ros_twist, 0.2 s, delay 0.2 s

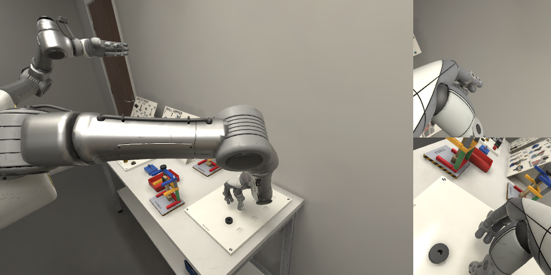R 591 -365 66, 0 0 -100, 35 94 0, 38, tips 14 24 134, 26 78 136, 7 78 135, -11 43 71. L 582 131 694, 66 -75 -11, -74 -67 12, 104, tips 9 10 133, 25 -112 135, 7 -113 135, -11 -113 131. Base. Camera 8 -705 684, 72 55 -42, 57 -81 -9

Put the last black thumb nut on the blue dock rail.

right_twist: {linear: {x: -0.026, y: 0.000, z: 0.005}, angular: {x: 0.00, y: 0.00, z: -0.49}}
right_gripper: {position: 0.038}
right_thumb: {thumb_x: 0.000, thumb_y: 0.000, thumb_z: 0.000}
right_index: {index_x: 0.000, index_y: 0.000, index_z: 0.000}
right_middle: {middle_x: 0.000, middle_y: 0.000, middle_z: 0.000}
right_ring: {ring_x: 0.000, ring_y: 0.000, ring_z: 0.000}
left_twist: {linear: {x: 0.000, y: 0.000, z: 0.000}, angular: {x: 0.00, y: 0.00, z: 0.00}}
left_gripper: {position: 0.104}
left_thumb: {thumb_x: 0.000, thumb_y: 0.000, thumb_z: 0.000}
left_index: {index_x: 0.000, index_y: 0.000, index_z: 0.000}
left_middle: {middle_x: 0.000, middle_y: 0.000, middle_z: 0.000}
left_ring: {ring_x: 0.000, ring_y: 0.000, ring_z: 0.000}
cmd_vel: {linear: {x: 0.000, y: 0.000}, angular: {z: 0.00}}
